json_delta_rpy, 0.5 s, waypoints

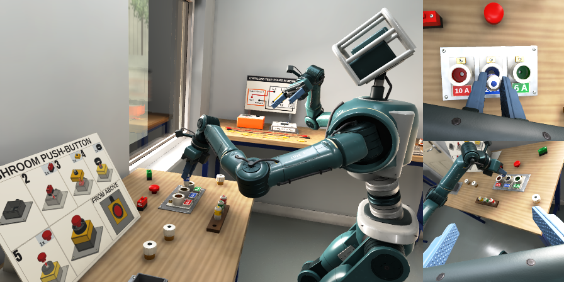R 350 -88 356, 39 73 -56, 71 -63 -32, 110. L 590 228 98, 36 0 -93, 0 -100 0, 21. Base. Camera 49 1149 506, 43 -87 -25, -89 -45 6

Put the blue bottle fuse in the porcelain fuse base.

{"right": {"position": {"x": -0.3, "y": 0.1, "z": 0.2}}, "left": {"position": {"x": 7.9, "y": 0.0, "z": -31.9}, "rotation": {"roll": -0.1, "pitch": -0.3, "yaw": 0.0}, "grip": 0.11}, "base": {"forward": -0.2, "left": 0.0, "turn_left": 0.0}}
